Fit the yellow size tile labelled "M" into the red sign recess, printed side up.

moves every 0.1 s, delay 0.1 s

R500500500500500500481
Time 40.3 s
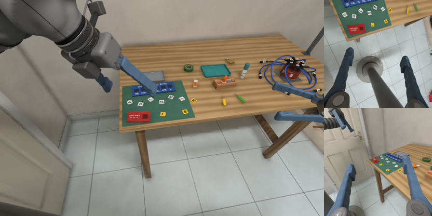C549 R591597339407507535535498594124e634607235 L479575326532590530592479467124e384553313

R495503505498502498500 L498500501
R488509514495504494463 L494500504
R479516524491507490500 L487499508
R473521531489509487460 L479499513
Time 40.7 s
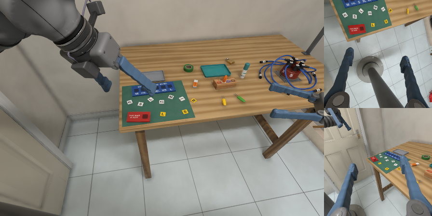C549 R588599341408512537537500593101e634607236 L478575327532590530592479467124e383553312

R469525536487510485480 L471498517
R467528538487510484477 L464498521
R466530540487510483500 L459498525
R467532540487510483478 L455497527
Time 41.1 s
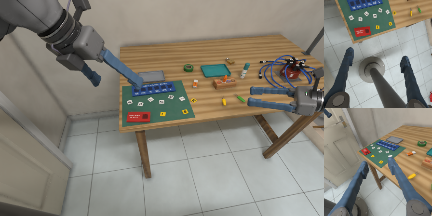C549 R578607353416533543547506588051e633606242 L468575333532590530592479467124e375554305

R467532539487510483500e486495542 L453497528
R468532539487509482500 L451498529
R468532537487509482500 L452498528
R470531536487509482500 L454498528
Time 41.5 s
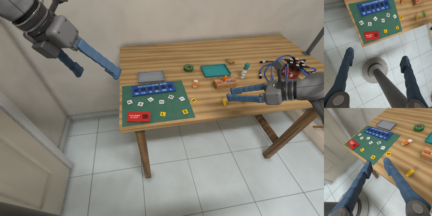C549 R566618366429555544557509582031e629604256 L453574342532590529592478467124e366555293

R471531534487510482500 L459498525
R473530533488509481500 L464498522
R474529530488509481500 L471498517
R476527529489509481500 L479498512
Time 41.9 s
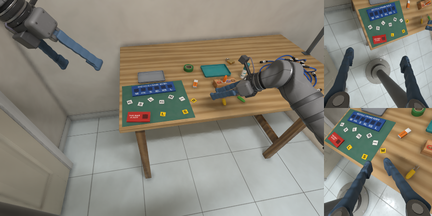C549 R556629378447574540567508574031e621599273 L439573351532590529592478467124e361554286

R479523525490509482500 L487499507
R483519521492508484500
R488513514494505488500
R494507507497503493500
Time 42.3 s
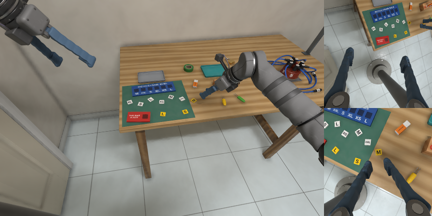C549 R550637386466587535574502567031e609593288 L435573353532590530592479467124e360554284

R498503503
hold
hold
hold
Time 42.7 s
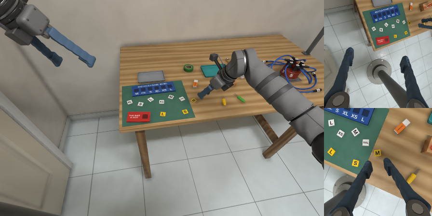C549 R548638387470589534575500566031e606591291 L435573353532590530592479467124e360554283

R492509508497500497500
R484518517493500494500
R478527524488501491500
R478531524486501488500
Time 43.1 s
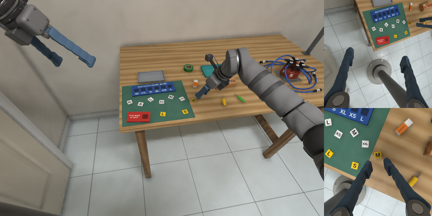C549 R545642391474592530575500566031e601590295 L435573353532590530592479467124e360554283

R483532519486501487500
R488531514488501488500
R494528508492501492500
R497524503
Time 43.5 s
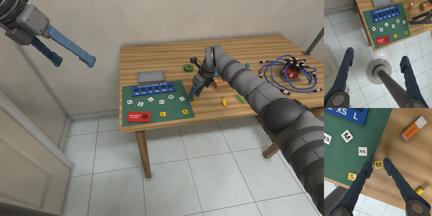C549 R540652397486598514576501565031e575582307 L435573353531590530592479467124e360554284

R499516501
R500509500
hold
R500505501500500499500
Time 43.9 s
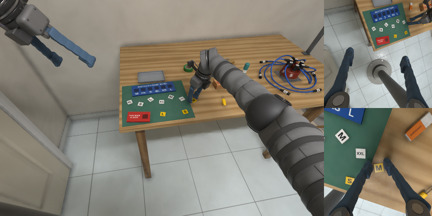C549 R539657398488599512576501565031e565579309 L435573353532590530592479467124e360554284

hold
hold
hold
hold
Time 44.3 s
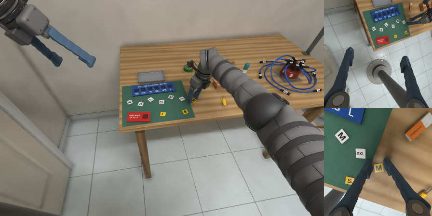C549 R539657398489599512576501565031e563579309 L435573353532590530592479467124e360554284

R500505500501500500483
hold
hold
R501505501
hold
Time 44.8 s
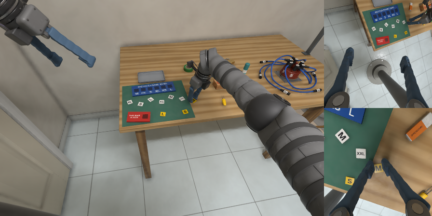C549 R539657397489599512576501565020e564579309 L435573353532590530592479467124e360554284

hold
R500504501500500500492
hold
hold
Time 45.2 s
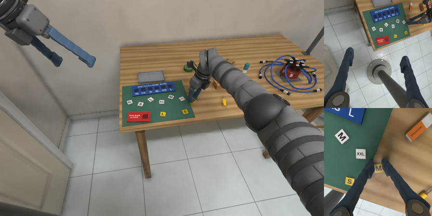C549 R539657398489599512576500565020e564579309 L435573353532590530592479467124e360554284

hold
hold
R497494498
R491485495501502500500
R478475488503507501500
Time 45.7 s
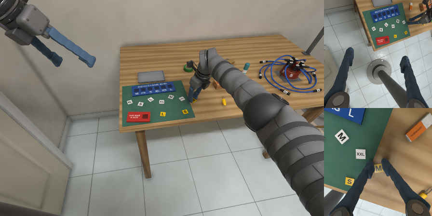C549 R539657398489599512576500565020e564579309 L435573353532590530592479467124e360554283

R466472480504512502500e540503494 L500500500
R456477474505516502500e533503494
R450483470505518503500e522499496
R446489468506519504500e511497499
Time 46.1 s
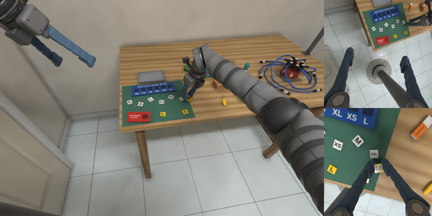C549 R529648392490598519583498556020e576581307 L435573353532590530592479467124e360554283

R445492469506520504500e502495501
R445496468506520503500e493491504
R445498468506519503500e485485507
R446501468506518503500e478482509
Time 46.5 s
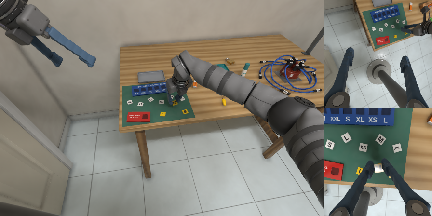C549 R511645382492596528594497535020e578580307 L435573353532590530592479467124e360554283

R446503468505518503500e471482509
R446506469505517503500e464481508
R448508470504516503500e459483507
R456509474504513502500e461486504
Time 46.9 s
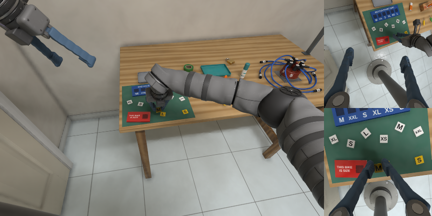C549 R493646371496593536599498514020e569574310 L435573353532590530592479467124e360554284

R465508479503509501500e467490502
R478506487502505501500e478494501
R489503493
hold
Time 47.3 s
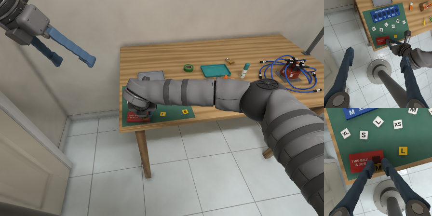C549 R480649364499592540600500502020e557570311 L435573353532590530592479467124e360554284

hold
hold
hold
R501502507500501498500
R502505514500502496500
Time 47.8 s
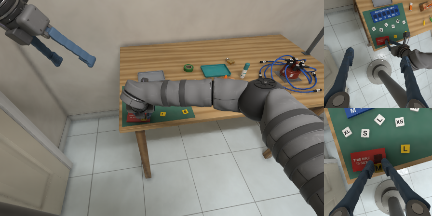C549 R479649363499591540600500502020e557569311 L435573353532590530592479467124e360554283

R501507518499502495500
R501507517498502494500
R500507512
R500507507500500497500
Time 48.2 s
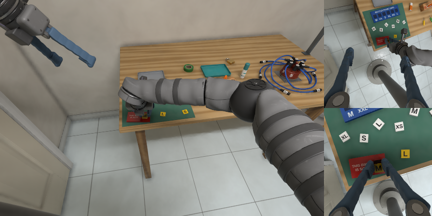C549 R480651368505592539600495499020e551570311 L435573353532590530592479467124e360554284

R500506504
R500504502
R499503501500500500500
R499502500499500501500
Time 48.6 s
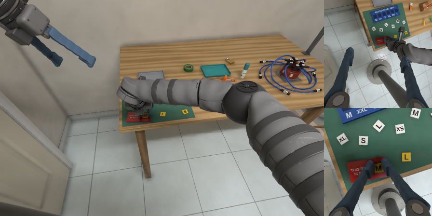C549 R480653370507592539600493499020e548571310 L435573353532590530592479467124e360554284

R499501499497500503500
R499501499496499505500
R500501499495499506500
R500501500495499506500
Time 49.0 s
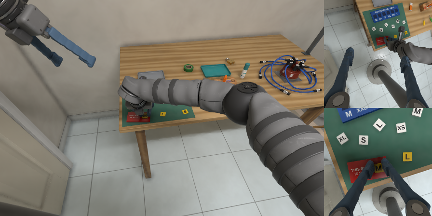C549 R479654370505593537600495500020e549572310 L435573353532590530592479467124e360554283

hold
R500501500498500503511
hold
hold
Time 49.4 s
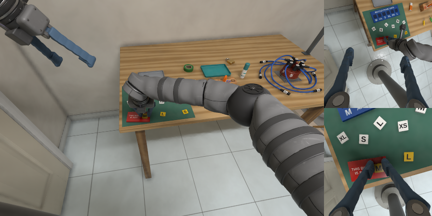C549 R479654370499595532600500501020e551573310 L435573353532590530592479467124e360554283

hold
hold
hold
R501488496501500500500
R501476489503500500514
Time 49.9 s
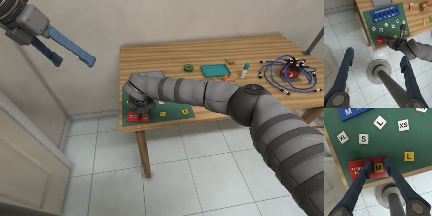C549 R479654369499595532600501500031e552573310 L435573353532590530592479467124e360554283

R500466475507500499500
R500465460510500499500
R499469447512500499500e517464505
R500475440511500499500e510462503
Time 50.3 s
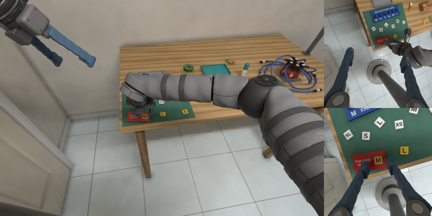C549 R479645362499592539600501501045e557566311 L435573353532590530592479467124e360554283

R501482441508500499500e499460502
R501488447505500499500e494467501
R501494464e493478500
R501498481
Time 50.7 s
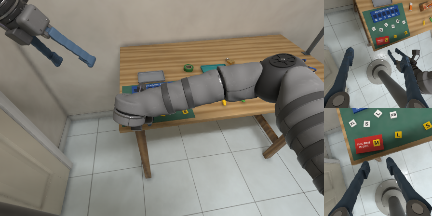C549 R479638343499587549600500501045e559554312 L435573353532590530592479467124e360554283

R501500493500501500500
R500500498
hold
hold
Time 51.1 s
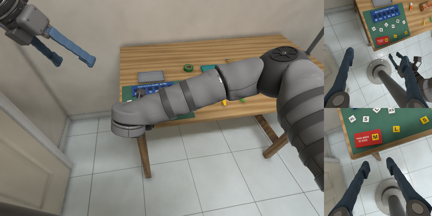C549 R480637338500587550600500500045e558551312 L435573353532590530592479467124e360554283

hold
hold
hold
hold
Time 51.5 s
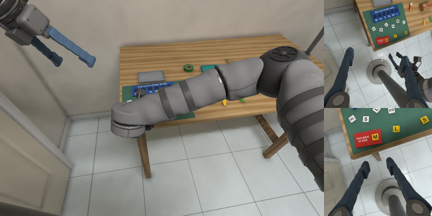C549 R480637338500587550600500500045e558551312 L435573353532590530592479467124e360554283

hold
hold
hold
hold
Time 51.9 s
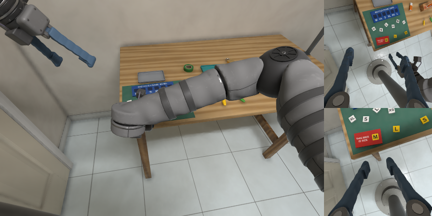C549 R480637338500587550600500500045e558552312 L435573353532590530592479467124e360554283

done
